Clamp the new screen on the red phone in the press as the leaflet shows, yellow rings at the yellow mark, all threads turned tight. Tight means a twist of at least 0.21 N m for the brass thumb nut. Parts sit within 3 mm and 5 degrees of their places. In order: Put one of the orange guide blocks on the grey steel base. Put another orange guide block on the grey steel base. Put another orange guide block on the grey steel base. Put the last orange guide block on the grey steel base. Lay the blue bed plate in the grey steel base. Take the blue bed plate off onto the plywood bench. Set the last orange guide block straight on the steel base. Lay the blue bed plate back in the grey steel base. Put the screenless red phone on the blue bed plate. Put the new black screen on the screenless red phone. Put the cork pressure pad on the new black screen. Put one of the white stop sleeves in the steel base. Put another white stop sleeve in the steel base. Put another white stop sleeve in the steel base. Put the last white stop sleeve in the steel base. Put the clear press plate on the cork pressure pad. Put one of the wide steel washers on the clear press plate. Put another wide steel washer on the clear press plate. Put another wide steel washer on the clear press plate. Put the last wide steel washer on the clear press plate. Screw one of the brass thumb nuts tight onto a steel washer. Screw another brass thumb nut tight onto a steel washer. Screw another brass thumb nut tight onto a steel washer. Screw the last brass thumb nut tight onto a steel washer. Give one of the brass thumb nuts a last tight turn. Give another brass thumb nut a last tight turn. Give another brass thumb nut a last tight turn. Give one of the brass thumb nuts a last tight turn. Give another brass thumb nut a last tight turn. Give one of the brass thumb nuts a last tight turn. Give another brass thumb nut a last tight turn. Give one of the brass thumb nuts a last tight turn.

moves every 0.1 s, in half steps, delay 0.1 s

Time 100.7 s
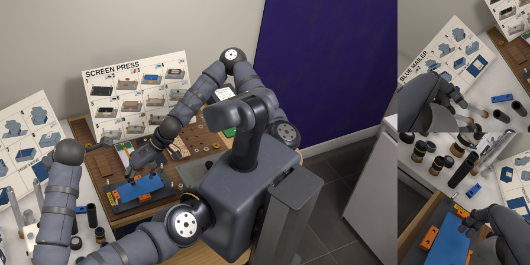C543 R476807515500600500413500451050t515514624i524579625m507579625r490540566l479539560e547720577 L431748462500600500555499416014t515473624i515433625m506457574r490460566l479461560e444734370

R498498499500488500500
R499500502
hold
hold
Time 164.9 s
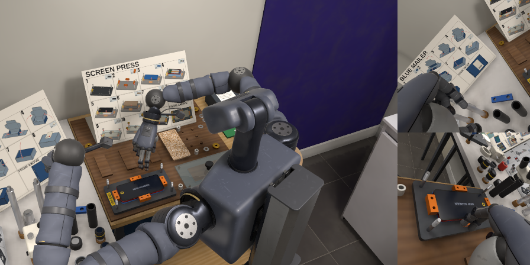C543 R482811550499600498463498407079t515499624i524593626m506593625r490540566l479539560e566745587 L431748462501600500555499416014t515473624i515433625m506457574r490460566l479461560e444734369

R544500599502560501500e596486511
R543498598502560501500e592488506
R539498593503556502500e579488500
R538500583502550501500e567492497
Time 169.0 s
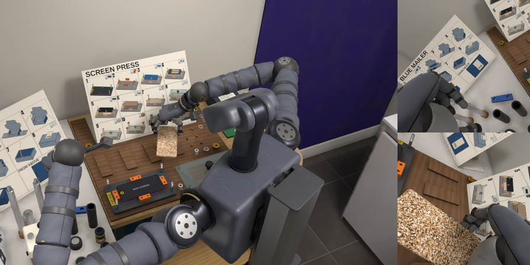C543 R494803568498600503400498505069t515505625i524588625m506588625r490542556l478542551e594736587 L431748462501600500555499416014t515473624i515433625m506457574r490460566l479461560e444735370

R481504417499552502500
R479506406499558502500
R475506397501562503500
R476508395501564503500
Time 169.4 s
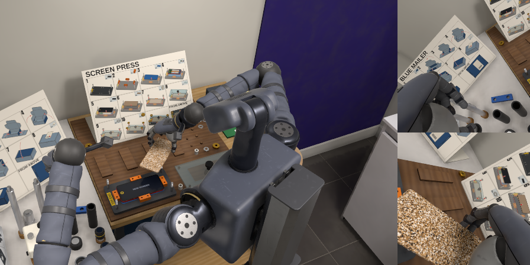C543 R490804548498600503411497545069t515505625i524588625m506588625r490543556l478542551e573742588 L431748462500600500555499416014t515473624i515433625m506457574r490460566l479461560e444734370

R476510395501564503500
R479514399500562500500e327530435
R481520410500556500500e346512421
R485524425501546498500e378498423
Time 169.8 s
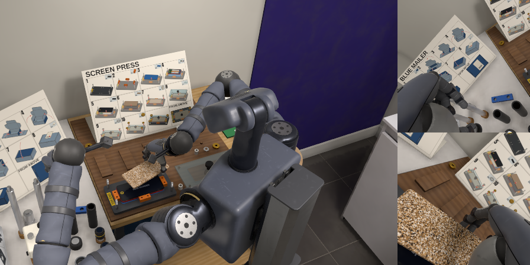C543 R485807527498600504439496579069t515505625i524588625m506588625r490543556l478542551e539748576 L431748462500600499555499416014t515473624i515433625m506457574r490460566l479461560e444734370

R492526451503534499500e417492440
R495524475500524500500e452488461
R498516492500512500500e477492480
R501506498e493500493
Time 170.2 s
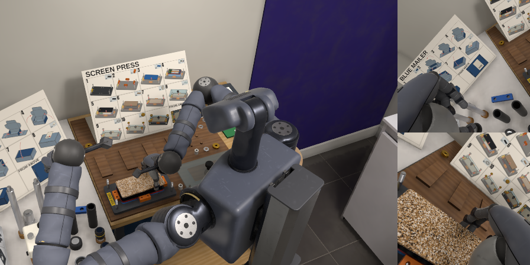C543 R484812520499600505455495589069t515505625i524588625m506588625r490543556l478542551e526746567 L431748462501600500555499416014t515473624i515433625m506457574r490460566l479461560e444734370

Re500502500
hold
R500500500
R499506502498502499500
R499514502
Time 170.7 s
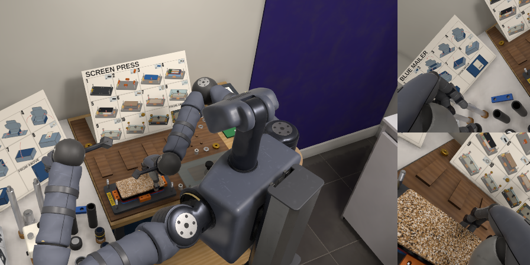C543 R484812520499600505455495589069t515505625i524588625m506588625r490543556l478542551e526747567 L431748462501600500555499416014t515473624i515433625m506457574r490460566l479461560e444734370

R499516502
R500514500
R500508500
R501504498
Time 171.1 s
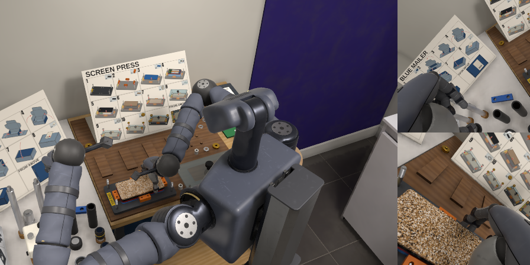C543 R484815520500600505456496590069t515505625i524588625m506588625r490543556l478542551e526748566 L431748462500600500555499416014t515473624i515433625m506457574r490460566l479461560e444734370

R499502497
R499502497
R500504500497500498500
R501506503494500498500
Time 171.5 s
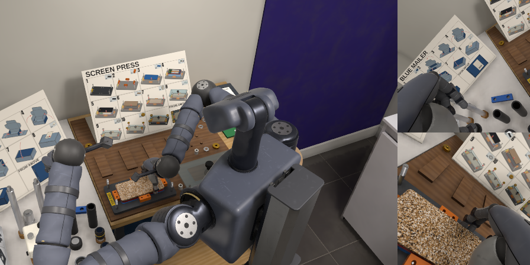C543 R483816520500600505456496590069t515505625i524588625m506588625r490543556l478542551e526749566 L431748462500600500555499416014t515473624i515433625m506457574r490460566l479461560e444734370

R501504503494500498500
hold
hold
hold
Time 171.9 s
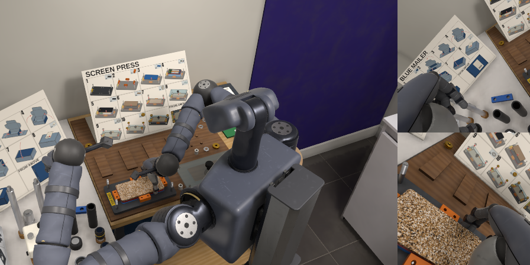C543 R483816520501600501456499590071t515503624i524589625m506589625r490543556l478542551e527749567 L431748462500600500555499416014t515473624i515433625m506457574r490460566l479461560e444734370

Rt500511500i500495500m500494500
R500500500t500501500i500499500m500499500
Rt500499500i500501500m500501500
Rt500497500i500503500m500503500
Rt500497500i500504500m500504500
hold
Rr500498502l500499502
Rm500501500r500499504l500499503
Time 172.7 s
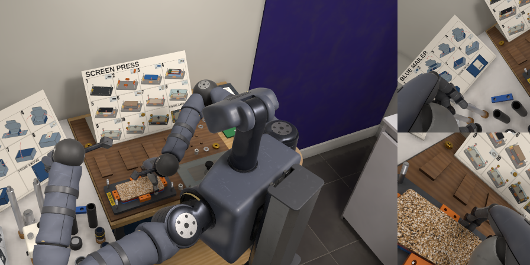C543 R483817520501600501456499590078t515500624i524593625m506593625r490543556l478542551e527749567 L431748462501600500555499416014t515473624i515433625m506457574r490460566l479461560e444734370

Rr500498507l501498506
Rl500499504
Rr500500504
R500498500r500500502l500500502
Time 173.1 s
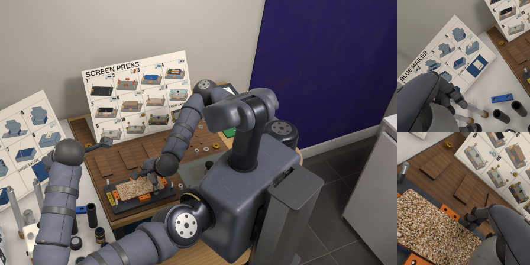C543 R483816520501600501456499590078t515500624i524593625m506593625r490541563l478540556e527749567 L431748462501600500555499416014t515473624i515433625m506457574r490460566l479461560e444734370

R502492501r500500502
R503480502500496500500r500500502e504480505
R513474513500486500500r500500502l500500501
R529476536500472500500r500499501
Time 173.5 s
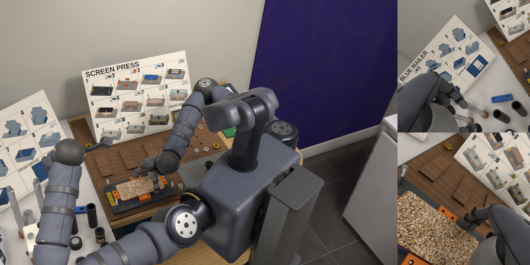C543 R484813521501600501452499588078t515500624i524593625m506593625r490541565l478540558e529746569 L431748462501600500555499416014t515473624i515433625m506457574r490460566l479461560e444734369

R545484554499458502500r500499501l501500501
R558490568499448502500e629460574
R564496574497444501500e661460572
R565498575498442499500l500499501e685468559
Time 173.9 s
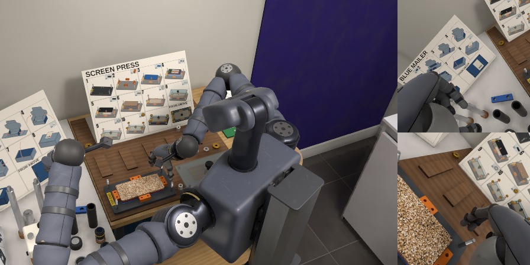C543 R496811535500600501424500565079t515500624i524593625m506593625r490540566l479540559e555738584 L431748463501600500555499416014t515473624i515433625m506457574r490460566l479461560e444734370

R566498573500442500500e694482534
R566500573500442500500e700486511
R563500571498444499500e684490488
R556500564498448499500e649490475
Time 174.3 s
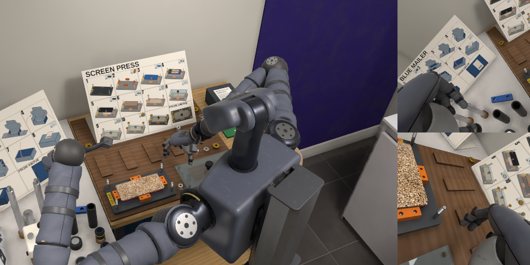C543 R510811550501600501404501527079t515500624i524593625m506593625r490540566l479539560e596734587 L431748462501600500555499416014t515473624i515433625m506457574r490460566l479461560e444735370

R550500558497454501500e615484469
R544498553497458501500
R540498551500460500500e569508472
R536500543500464500500e556520477
